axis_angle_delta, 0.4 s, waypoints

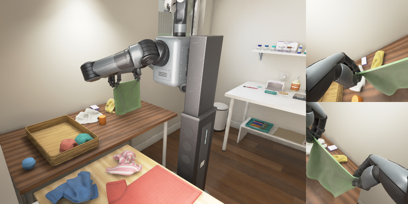R 510 -118 1003, 2 0 -100, 100 7 2, 0, tips 15 35 125, 24 50 125, 6 52 125, -13 47 121. L 522 84 992, 2 0 -100, -97 -22 -2, 0, tips 18 -43 121, 25 -58 125, 6 -56 123, -13 -52 121. Base. Camera -560 910 1378, 61 -70 -36, -75 -66 2

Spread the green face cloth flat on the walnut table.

right position: -0.8 0.0 -1.1; rotation: 0.09 0.53 0.84 2.7; thumb: 0.4 2.5 -0.9; index: -0.1 -1.3 -0.6; middle: 0.0 -0.7 -0.4; ring: 0.0 0.0 0.0
left position: -0.7 -0.1 -1.4; rotation: -0.03 0.09 1.00 7.5; thumb: 0.0 -1.2 -0.5; index: -0.1 1.1 -0.4; middle: 0.0 0.3 -0.1; ring: 0.0 -0.1 0.0
base: 0.0 0.0 0.0
